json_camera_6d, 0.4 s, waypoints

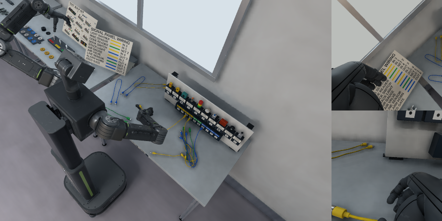R -155 2 1692, -39 5 92, 86 -34 38, 14, tips 14 21 91, 14 58 91, 5 36 63, -8 33 56, -18 33 50. L -619 -496 1286, -13 60 79, -65 55 -52, 81, tips 13 10 103, 18 -89 104, 3 -90 105, -11 -90 102, -24 -88 86. Base. Camera 1390, 13 -60 -79
{"right": {"position": [-0.155, 0.002, 1.692], "rotation": [-0.332, -0.939, -0.088, 0.859, -0.340, 0.384], "gripper": 0.014, "thumb": [0.014, 0.021, 0.091], "index": [0.014, 0.058, 0.091], "middle": [0.005, 0.036, 0.063], "ring": [-0.008, 0.033, 0.056], "little": [-0.018, 0.033, 0.050]}, "left": {"position": [-0.619, -0.496, 1.286], "rotation": [0.747, 0.582, -0.321, -0.653, 0.551, -0.520], "gripper": 0.081, "thumb": [0.013, 0.010, 0.103], "index": [0.018, -0.089, 0.104], "middle": [0.003, -0.090, 0.105], "ring": [-0.011, -0.090, 0.102], "little": [-0.024, -0.088, 0.086]}, "base": [0.000, 0.000, 0.000]}

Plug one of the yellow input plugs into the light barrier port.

{"right": {"position": [-0.177, -0.021, 1.708], "rotation": [-0.373, -0.921, -0.109, 0.838, -0.386, 0.387], "gripper": 0.014, "thumb": [0.014, 0.020, 0.091], "index": [0.014, 0.058, 0.091], "middle": [0.005, 0.036, 0.063], "ring": [-0.008, 0.034, 0.055], "little": [-0.018, 0.033, 0.051]}, "left": {"position": [-0.619, -0.496, 1.286], "rotation": [0.747, 0.582, -0.321, -0.653, 0.551, -0.519], "gripper": 0.081, "thumb": [0.013, 0.010, 0.103], "index": [0.018, -0.089, 0.104], "middle": [0.003, -0.090, 0.105], "ring": [-0.011, -0.090, 0.102], "little": [-0.024, -0.088, 0.086]}, "base": [0.000, 0.000, 0.000]}
